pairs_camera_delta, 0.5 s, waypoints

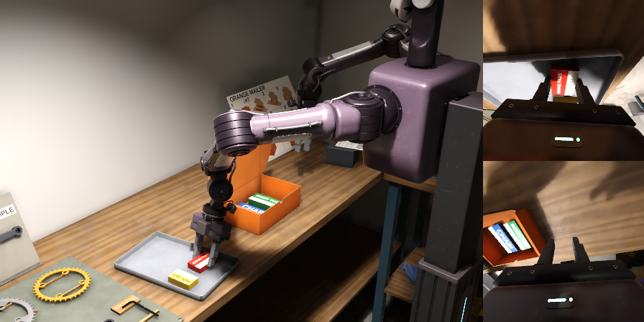R 216 -46 1991, -9 95 30, 77 -12 63, 35. L -107 277 1585, -22 96 14, 77 26 -58, 47. Base. Camera 1770, 1 -91 -41

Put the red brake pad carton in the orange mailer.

R: position x=+0 y=+0 z=+0 | L: position x=+4 y=-33 z=-7 rotation rx=+0.0 ry=+1.2 rz=+0.4 grip=-5 | base forward=+0 left=+0 turn_left=+0.0
